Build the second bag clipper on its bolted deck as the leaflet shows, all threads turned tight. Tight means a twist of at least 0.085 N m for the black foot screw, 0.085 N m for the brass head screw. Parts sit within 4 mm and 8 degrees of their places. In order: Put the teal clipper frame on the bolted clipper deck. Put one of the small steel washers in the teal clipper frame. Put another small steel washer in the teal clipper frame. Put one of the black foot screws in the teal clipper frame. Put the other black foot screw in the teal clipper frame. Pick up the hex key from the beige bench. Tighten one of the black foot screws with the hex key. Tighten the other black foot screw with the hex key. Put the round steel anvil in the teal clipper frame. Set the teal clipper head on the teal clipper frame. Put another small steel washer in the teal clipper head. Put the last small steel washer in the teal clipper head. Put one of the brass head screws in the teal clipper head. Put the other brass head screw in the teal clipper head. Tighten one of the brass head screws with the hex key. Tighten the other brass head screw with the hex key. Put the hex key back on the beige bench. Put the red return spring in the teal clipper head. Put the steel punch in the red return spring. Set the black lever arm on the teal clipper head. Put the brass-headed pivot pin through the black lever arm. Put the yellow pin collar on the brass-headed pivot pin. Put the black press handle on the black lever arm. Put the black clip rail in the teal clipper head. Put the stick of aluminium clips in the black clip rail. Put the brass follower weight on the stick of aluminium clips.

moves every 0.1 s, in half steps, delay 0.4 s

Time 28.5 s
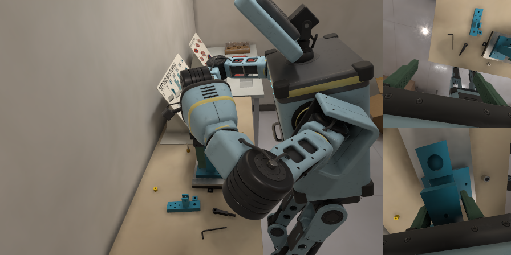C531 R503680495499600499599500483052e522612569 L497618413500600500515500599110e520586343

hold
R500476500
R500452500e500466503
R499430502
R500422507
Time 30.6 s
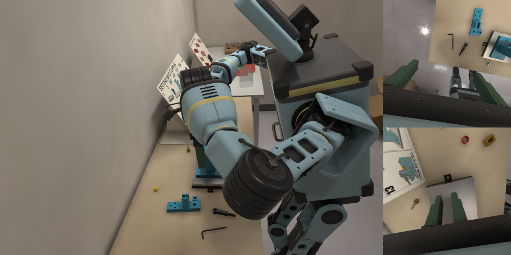C531 R512678556499600498599501484018e566609606 L497618413501600500515500599110e520586343

R539532600503500500500
R538532602
R538532602
R538534599
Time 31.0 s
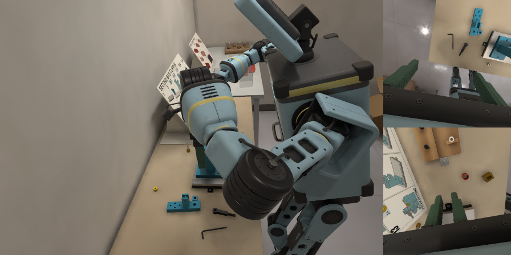C531 R520686578499600498599501484018e585610610 L497618413501600500515500599110e520586343

R535536589
R530538576
R518540546
R507540518
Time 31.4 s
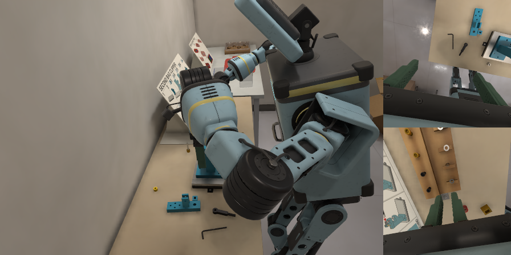C531 R528693600499600499599501484018e598609610 L497618413501600500515500599110e520586343

R500524503
R498508499
hold
hold
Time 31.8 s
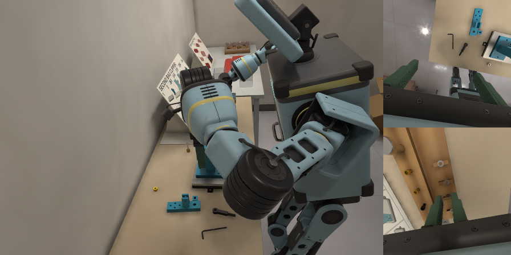C531 R533701613499600499599501484018e601609610 L497618413500600500515500599110e520586343

R505502481
R511506463
R511510458
R509510464
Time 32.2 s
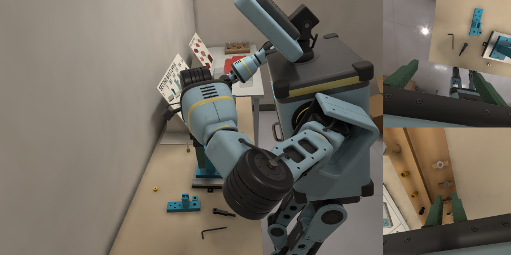C531 R533704614499600500599501484018e600610610 L497618413500600500515500599110e520586343

R506512482
R503514500
R502510511498500499500
R502502517
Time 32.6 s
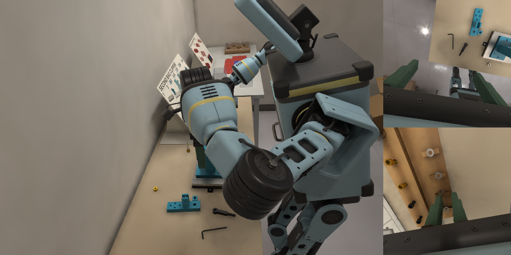C531 R535705607499600500599501483018e600610610 L497618413500600500515500599110e520586343

R499494522
R493488522
R487480523
R484478521
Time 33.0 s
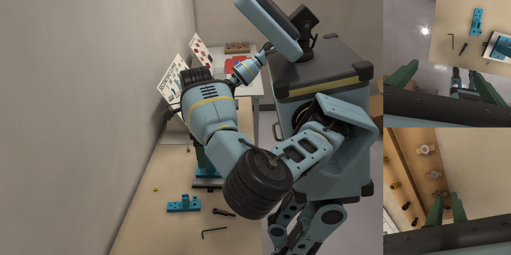C531 R536708607499600499599501483018e600610610 L497618413501600500515500599110e520586343

R490484513
hold
hold
hold
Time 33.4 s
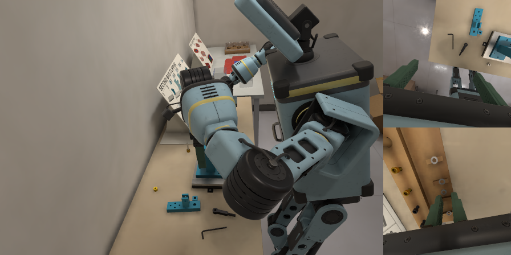C531 R534704612499600499599501484018e600610610 L497618413500600500515500599110e520586343

R501512506
R501522508500500503500
R502528507
R502526504
R500520500
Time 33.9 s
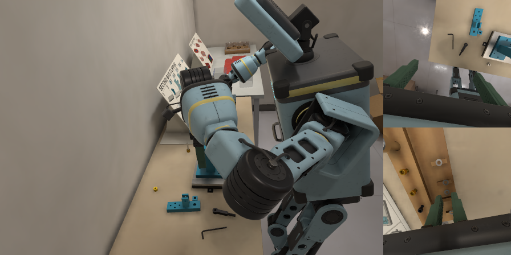C531 R533703613499600499599501483018e600610610 L497618413500600500515500599110e520586343

R498512499
hold
R500502500500502500497
hold
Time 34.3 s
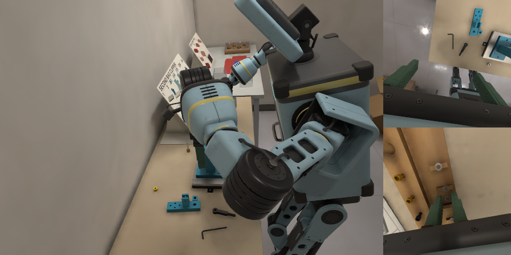C531 R533708614498600499599502483018e598611610 L497618413500600500515500599110e520586343

R497502500500500500497
hold
R497502500500500500497
hold
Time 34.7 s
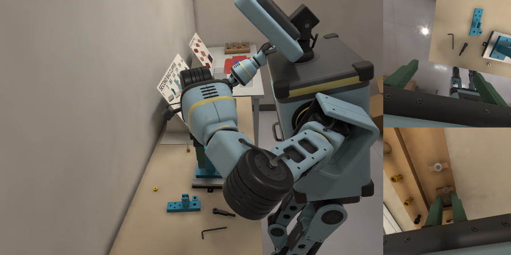C531 R533710614498600499599502483016e597611610 L497618413500600500515500599110e520586343

R500502500500500500497
hold
hold
hold
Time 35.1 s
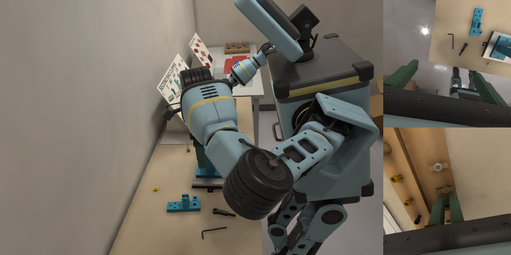C531 R533710614499600499599501483011e597611610 L497618413500600500515500599110e520586343

R501486498
R499470492500498500500
R493464460500486503500
R490468424502472504500
R487470405501464506500
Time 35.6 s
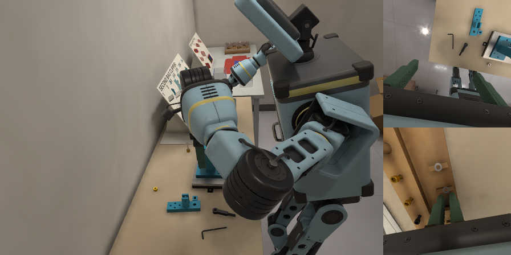C531 R533709614499600499599501483011e597611610 L497618413501600500515500599110e520586343

R486472396501462506500
R486472394502460504500
R486470394504460505500
R486470394504462505500
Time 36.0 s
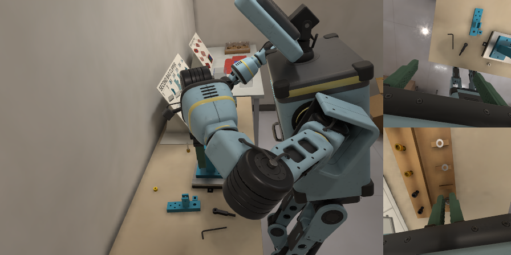C531 R532702603496600500600504497011e600610610 L497618413500600500515500599110e520586343

R484472392502462504500
R484472395502462504500e441510498
R484470395504462505500e429508494
R484470395505462506500
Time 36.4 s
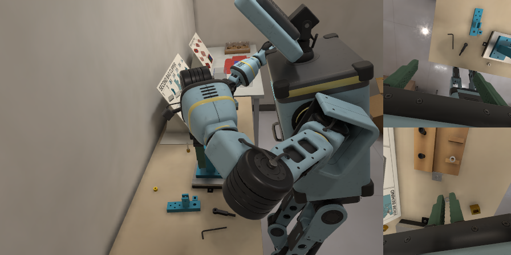C531 R529696580492600501596507526011e597610610 L497618413501600500515500599110e520586343

R485470391505462504500
R487472392505462504500
R484472395506462505500
R484478395506460505500e382510450
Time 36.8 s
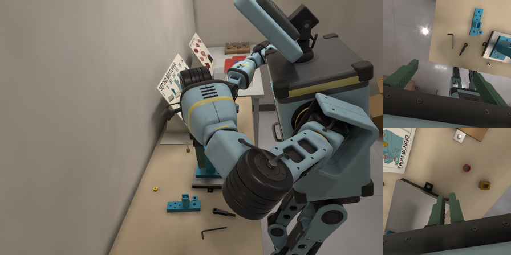C531 R526689557488599501584509553011e585613610 L497618413500600500515500599110e520586343

R485486391505460504500e378508435
R484496389506460505500
R484504389506462505500
R487516392508462503500
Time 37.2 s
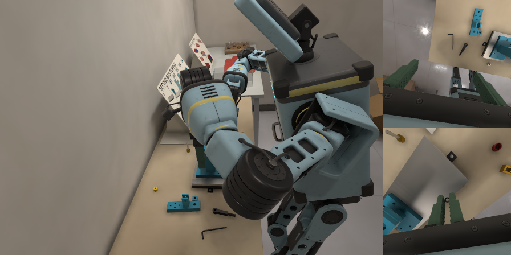C531 R523683534485599502565508575011e564617604 L497618413500600500515500599110e520586343

R486524394509462504500
R485532404508464503500
R485534421506470502500
R482536454503482502500
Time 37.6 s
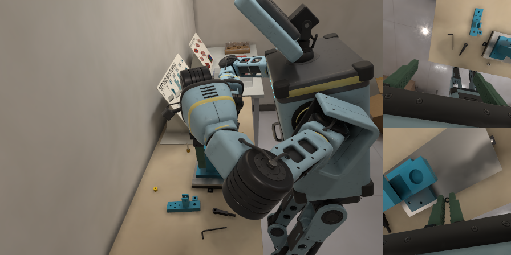C531 R520683511481598503540505591011e538620588 L497618413501600500515500599110e520586343

R484534485
R492522501
hold
R500502500
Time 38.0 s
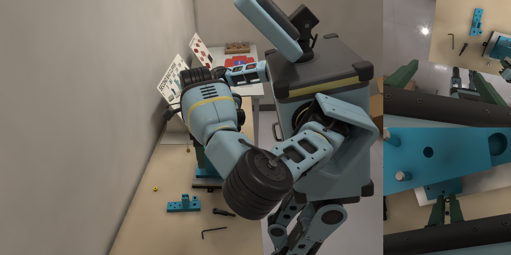C531 R517690492478597504517500599011e523625567 L497618412501600500515500599110e520586343

hold
hold
R497506500
R496514502
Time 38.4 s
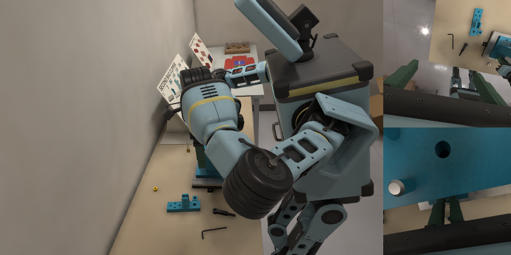C531 R515694492477597504516500599011e523628565 L497618413500600500515500599110e520586343

R496520499
R496518499
R498512499
R500508500
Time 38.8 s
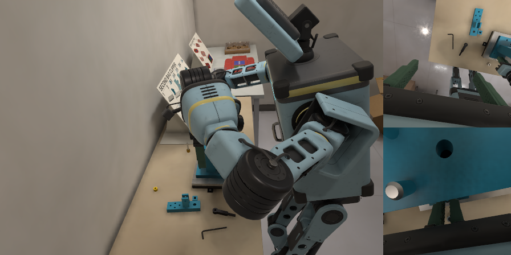C531 R514695491477597504516500599011e523628565 L497618413500600500515500599110e520586343

hold
hold
R500502500500500500507
hold
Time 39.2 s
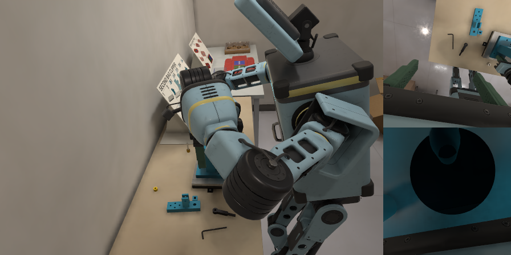C531 R514698491477597504516500599011e523630564 L497618413501600500515500599110e520586343

hold
hold
hold
hold
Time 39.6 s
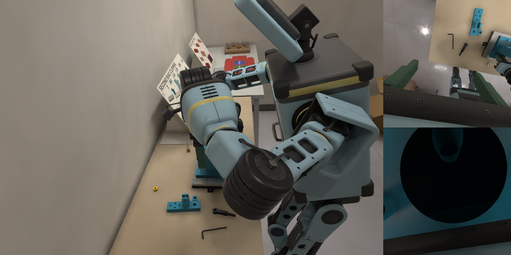C531 R514698491477597503516500599017e523630564 L497618413501600500515500599110e520586343

R506488502
R512472501
R518458503500502500500
R520454513498508499500
R520458540492536494500
R516462572486564492500e546484578
R517468593484580491500e567484596
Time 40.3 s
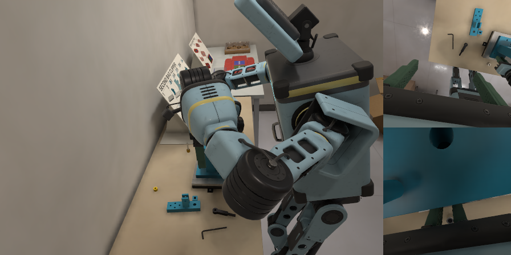C531 R515695491477597503516500599018e523629565 L497618413501600500515500599110e520586343

R515474602484584491500e585486600
R515484602486586489500e594488594
R514492604488586489500e601486585
R514504606491586488500e606484573
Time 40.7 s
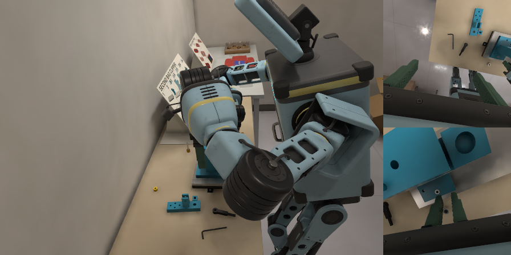C531 R519686500481598503541505591018e528625574 L497618412501600500515500599110e520586343

R514512606493586490500
R516518605496586489500
R514520604497586488500
R514520604498586489500
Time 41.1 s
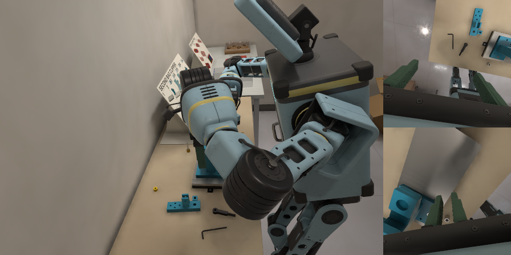C531 R522682519489599501583508555018e548622595 L497618413501600500515500599110e520586343

R516520605501584488500
R516520605502584487500
R514518604505584486500
R514520604507586488500
